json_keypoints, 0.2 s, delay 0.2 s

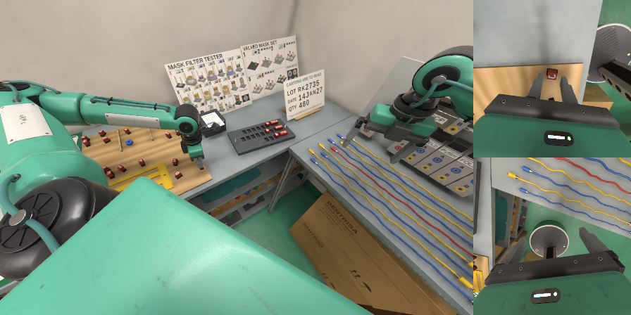R 560 -142 232, 0 0 -100, 0 -100 0, 110. L 387 365 53, -1 0 -100, -68 -73 1, 35. Base. Head 29 51. Camera 121 39 564, 55 31 -78, 49 -87 0
{"right": {"points": [560.3, -141.4, 351.9, 560.0, -76.6, 231.8, 560.1, -206.6, 232.0]}, "left": {"points": [388.7, 364.9, 173.4, 368.7, 344.4, 53.6, 405.9, 384.7, 53.1]}, "base": [0.0, 0.0, 0.000], "head": [0.515, 0.888]}

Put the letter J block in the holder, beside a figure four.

{"right": {"points": [560.4, -141.5, 351.8, 560.2, -76.5, 231.7, 560.3, -206.5, 231.8]}, "left": {"points": [389.7, 363.0, 166.5, 370.5, 342.2, 46.7, 406.9, 383.3, 46.3]}}
